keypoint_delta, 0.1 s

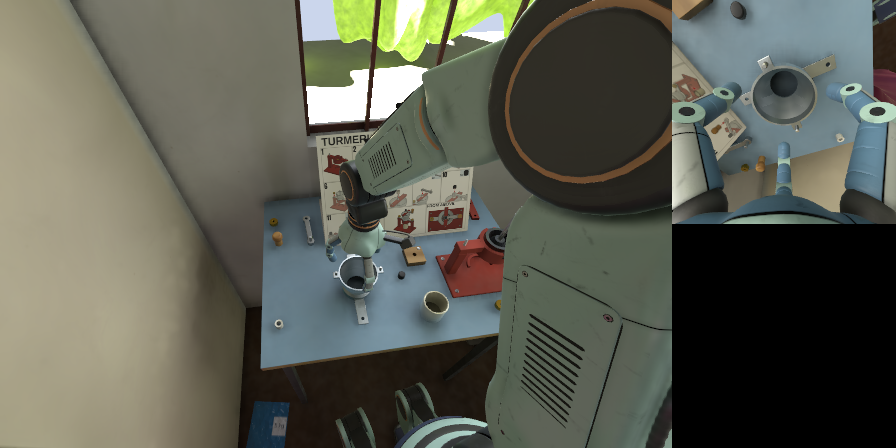R 52 564 353, 0 100 0, -73 0 -68, 104, tips 0 -60 147, 52 30 146, -52 30 147. Base. Camera 676, 0 77 64, 100 0 0

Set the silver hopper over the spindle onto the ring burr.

R501505500502501504496501498t500500500i500500500m500500500 B500500500
